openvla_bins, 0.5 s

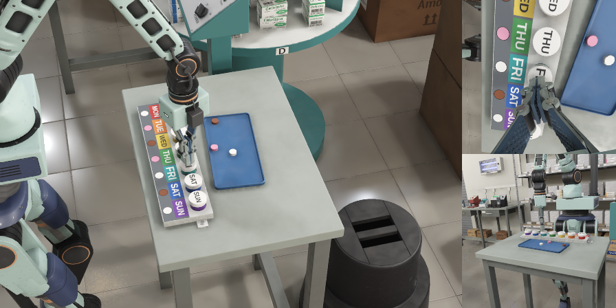R -100 4 1776, 1 72 70, 79 -43 44, 0. Camera 1329, -1 -71 -71

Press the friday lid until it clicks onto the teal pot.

127 140 144 128 128 128 0
